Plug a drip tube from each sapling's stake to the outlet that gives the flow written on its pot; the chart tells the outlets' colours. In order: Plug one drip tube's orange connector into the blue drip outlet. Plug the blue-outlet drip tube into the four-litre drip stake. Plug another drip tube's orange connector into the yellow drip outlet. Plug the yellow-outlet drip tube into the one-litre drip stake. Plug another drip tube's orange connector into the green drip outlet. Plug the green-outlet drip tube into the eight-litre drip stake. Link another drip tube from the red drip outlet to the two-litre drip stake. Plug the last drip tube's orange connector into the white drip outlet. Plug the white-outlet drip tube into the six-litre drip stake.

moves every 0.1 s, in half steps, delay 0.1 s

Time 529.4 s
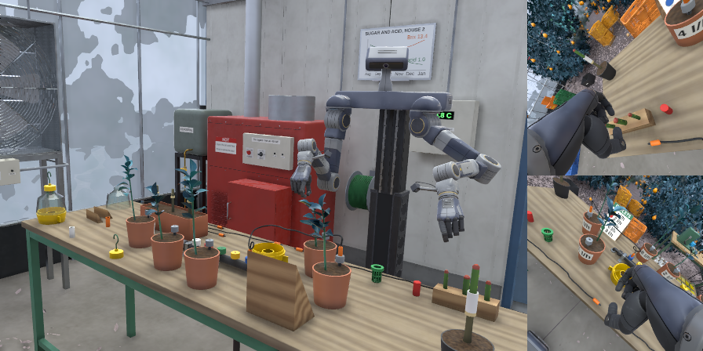C510 R546602688509600497455501411013t517527606i517567608m506544574r490540566l479539560e584596768 L649609579517598489544503590014t518473606i517433608m506456574r490460566l479461560e714560659

R494560478516510530500 L513554515491510484500e501516515
R494562480516510530500 L513556517491512484500
R493564482516510530500 L513556515491512484500
R493566484516510530500 L514556513491512484500
R493568484516510530500 L512556511491512484500
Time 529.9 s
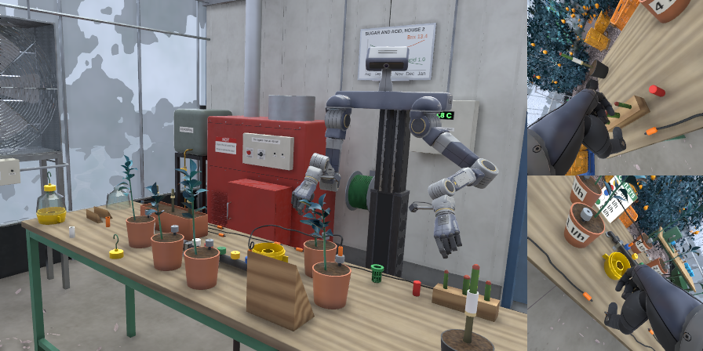C510 R544619682483598514447503415013t517527606i517567608m506544574r490540566l479539560e585596768 L653625582530593478553503585014t518473606i517433608m506456574r490460566l479461560e714566664

R493568486517510528500 L513556507491512484500e492518511
R492568488515510526500 L511554506491510484500e490516508
R493562493514508523500 L509546506493508486500
R497554495511508518500 L505538507494508489500
R498542500507506514500 L503528505495506493500
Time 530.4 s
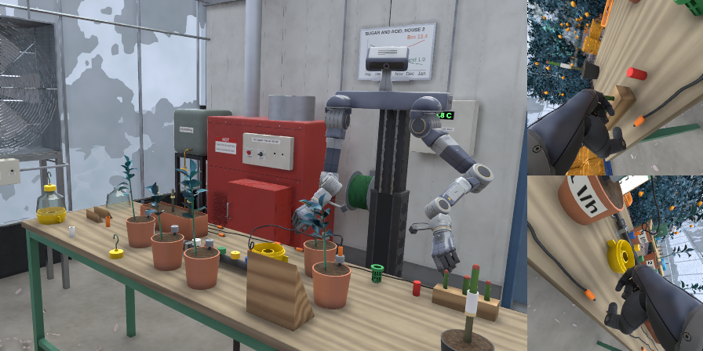C510 R541637679462587531439501421013t517527606i517567608m506544574r490540566l479539560e582595763 L656639583540586468562500579014t518473606i517433608m506456574r490460566l479461560e711571667

R500530502504502511500 L501520504497504495500
R500516502 L499510504
hold
R500498502500500500500
hold
L502498502
